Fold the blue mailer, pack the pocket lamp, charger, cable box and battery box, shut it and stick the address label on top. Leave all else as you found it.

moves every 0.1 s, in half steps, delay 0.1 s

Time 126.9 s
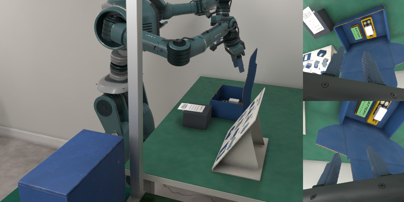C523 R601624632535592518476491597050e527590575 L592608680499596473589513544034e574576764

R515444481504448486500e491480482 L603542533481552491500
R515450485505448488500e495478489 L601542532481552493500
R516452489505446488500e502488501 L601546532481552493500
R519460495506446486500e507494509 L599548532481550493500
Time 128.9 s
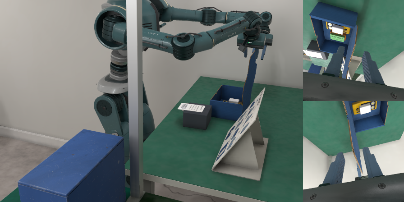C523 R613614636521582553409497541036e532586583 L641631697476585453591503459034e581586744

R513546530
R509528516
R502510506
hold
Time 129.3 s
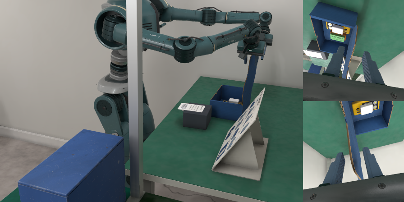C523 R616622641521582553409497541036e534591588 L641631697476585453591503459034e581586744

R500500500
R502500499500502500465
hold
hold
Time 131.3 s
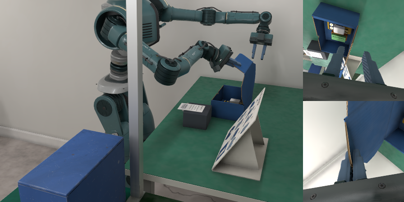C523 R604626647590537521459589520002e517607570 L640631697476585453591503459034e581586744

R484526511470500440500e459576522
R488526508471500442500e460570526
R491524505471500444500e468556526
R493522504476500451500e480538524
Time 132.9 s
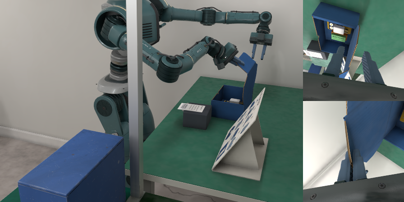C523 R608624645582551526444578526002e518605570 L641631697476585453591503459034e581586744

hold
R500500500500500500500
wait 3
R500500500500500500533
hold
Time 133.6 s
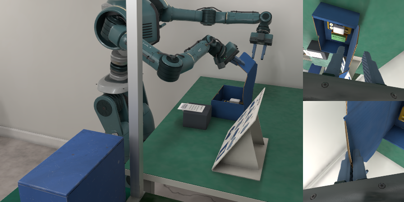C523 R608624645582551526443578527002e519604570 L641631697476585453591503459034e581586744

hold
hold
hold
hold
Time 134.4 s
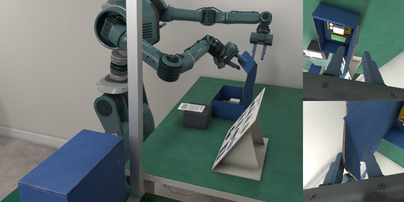C523 R606624645582552526442577526035e518603570 L641631697476585453591503459034e581587744

R425462455507500517500 L497516488499502498500
R452484435514502534500 L496520487
R494520421521502552500 L496524487
R523540412527504565500 L498526484499500498500
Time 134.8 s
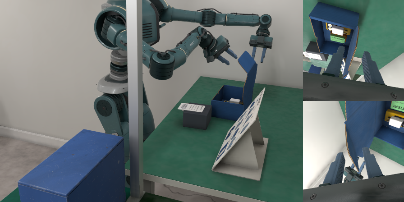C523 R593617635574561528433568530035e510597559 L640635694476585453591502458034e581589743

R531540412527504567500 L498528484
R530542425526502563500 L496526487
R529550442525502559500 L494522487
R530558473519502545500 L497518488498500499500
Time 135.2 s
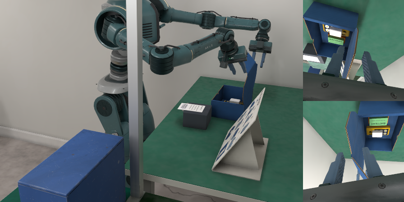C523 R599626617540582540412523541035e512593559 L639640691477585453591501458034e581592743

R529570515510500522500 L497518488
R525576543502500508500 L497518490
R520570542 L497514490
R516550529 L498510494
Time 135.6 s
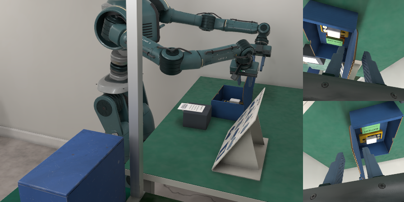C523 R604640618522585549409499542035e521597570 L638644688478585452591500458034e580594742

R508526512 L499506496500502500500
hold
hold
L501498502
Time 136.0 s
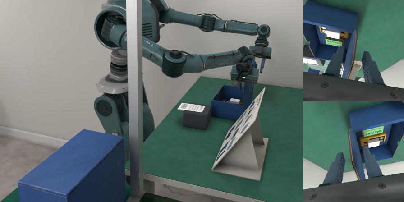C523 R606647622522585548409500542035e523600573 L638646687477585452590500457034e581594741

hold
hold
hold
L501498502
hold
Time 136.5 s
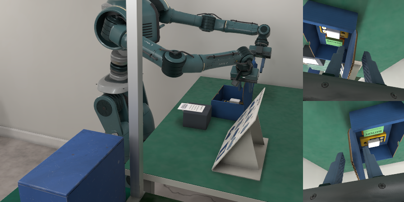C523 R606647622522585548409500542035e523600573 L638646688477585452590500457034e581594741

hold
hold
R500500500500500500465 L500502500500500500465
hold
hold
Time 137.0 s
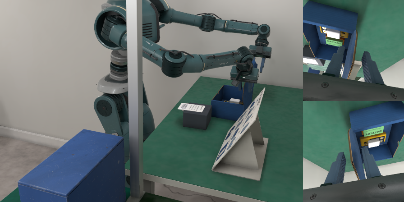C523 R606647622522585548409500542028e523600573 L638646688477585452590500457029e581594741

hold
hold
hold
hold
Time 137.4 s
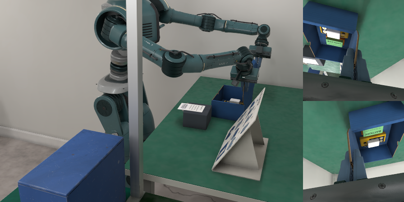C523 R606647622522585548409500542003e523600573 L638646688477585452590500457002e581594741

hold
R500500500499502498500 L498500501499496498500
R499500502499504498500 L496498501499488498500
R495500505499518498500 L492500502499474498500
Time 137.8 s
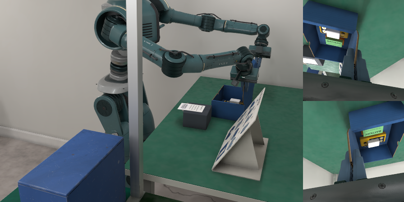C523 R606647622523585548410500543002e523600573 L638646688479585451591499459002e580594742

R488500510499540498500e475498470 L487500504499456498500e473502579
R482502516499558498500 L478498504500444500500
R482502518502562499500 L475498501500438500500
R483502520502564499500 L477498498500438500500
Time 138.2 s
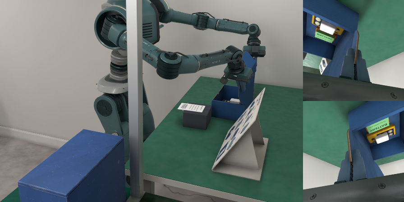C523 R604647624538585537428502570002e518600568 L635646689497584446600498492002e574595758

R485502521500564500500 L476498496498438501500
R490502524500562500500 L477498494498438501500
R492504523500562500500 L477498492498440501500
R495504524500562500500 L478498488498440501500
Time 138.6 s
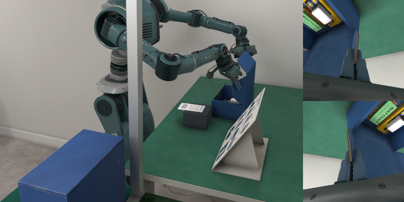C523 R601647628553584516468502595002e517602567 L630646688523584450592498539002e567594770

R496504524500562500500 L479500485499440502500
R499504525502564499500 L482500482497440503500
R503504524502562499500e540510566 L484500482497440503500e515508479
R501506525499556496500 L482500482494444500500e514510477
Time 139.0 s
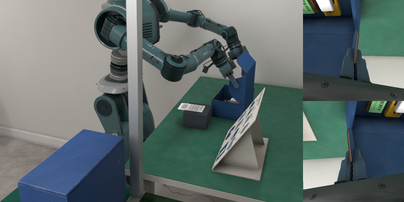C523 R600647633555583490516501599002e523606577 L626646686543583464565498576002e566594772

R496508522497546490500 L482502487492454494500
R490514522495534481500 L479508491487468485500
R483518520490520474500 L477512498485482477500
R478524517484508467500 L474518505481492470500
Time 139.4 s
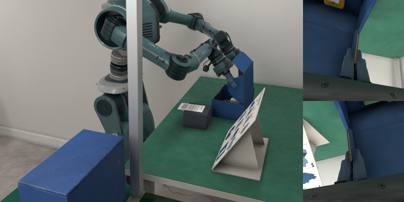C523 R599648637558575470547499588002e528609589 L622647684561575475538500593002e567597769

R475530515481502464500 L473522508479498464500
R475534513479500462500e489528513 L471526508481502462500
R474538512478498460500e490528517 L473528508480504460500
R477538509477496463500e491528519 L479530506483506461500
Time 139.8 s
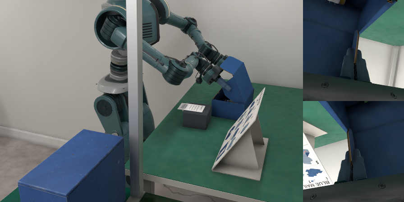C523 R594653640577550460548496588002e526615591 L617653687581550468536502593002e559604775

R483538507478496467500 L483530505486506465500
R489530505483496476500 L486524502488506474500
R495518504491498490500
hold
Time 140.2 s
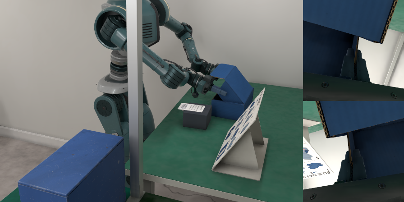C523 R591658641587525458545496589002e524621595 L614658688589524462538502592002e551613777

hold
hold
R501508502497500503520
hold
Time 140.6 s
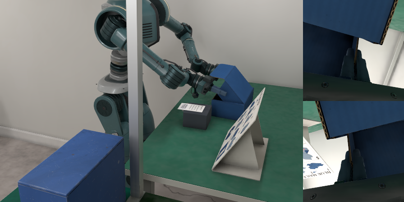C523 R591658641587526458545496589003e524621595 L614658688589525462538502592002e551613777

L499500498501504502500
hold
hold
hold
R487496504
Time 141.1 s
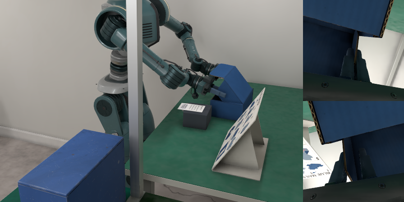C523 R591659641587526457545498589022e524621596 L614658688588527460541503591002e551612777

R458488520
R432478515502500506500e495502489
R421464485507500519500e489488453
R436442464515500531500e488474435
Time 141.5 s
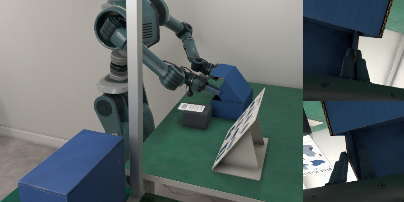C523 R582657644586528458544498590022e523622595 L614658688588527460540502591002e551612777

R460414476517500539500e500464450 L499500498
R487402506518500541500e520464488
R515420546514500535500e538470539
R537444577513500530500e549474576
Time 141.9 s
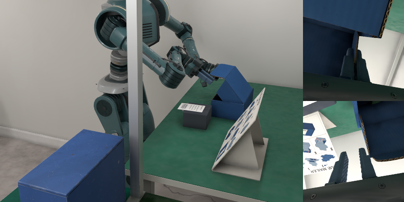C523 R573641640576554463544499590022e523615586 L614658688588527461540502592002e551612777

R548472596510500522500e546478595
R549496598510498514500
R542524573510496505500
R527538536505498503500
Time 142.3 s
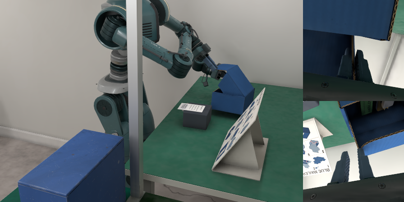C523 R580632657564569466545502589023e532611603 L616658690589527463537504593004e551612777

R509520508
hold
hold
R502502499
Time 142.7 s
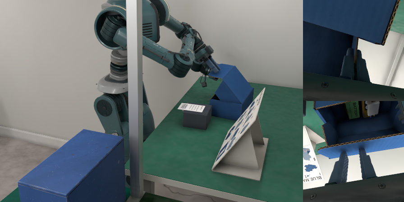C523 R583637662563571468545501589022e532612607 L614658688588527461540503592002e551612777

R496502499500502500500 L500500500499500498520
R486502496500508500500
R482502495500508500500 L485494506
R489502497500504500500 L455486519e490482522
